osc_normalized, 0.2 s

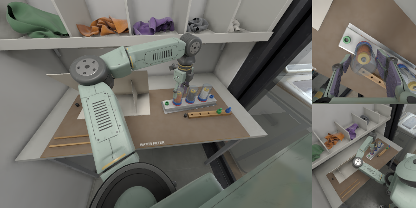R 583 -335 921, 0 0 -100, 33 -95 0, 62. Base. Head -24 47. Camera 228 -33 1307, 62 -28 -73, -41 -91 0

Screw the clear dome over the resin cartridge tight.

[0.000, 0.000, 0.000, 0.000, -0.002, 0.236, 0.21, 0.000, 0.000, 0.000, 0.000, 0.000]
